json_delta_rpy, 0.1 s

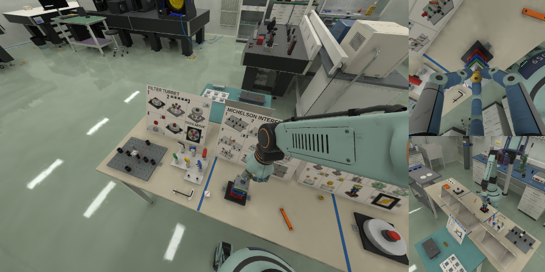R 303 131 183, 1 0 -100, -97 -23 -1, 17, tips 0 -17 146, 14 8 146, -15 8 146. Base. Camera 41 235 699, 59 20 -78, 33 -95 0

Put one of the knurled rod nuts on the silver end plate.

{"arm": {"position": {"x": 0.2, "y": 0.1, "z": -1.3}, "grip": 0.02}}
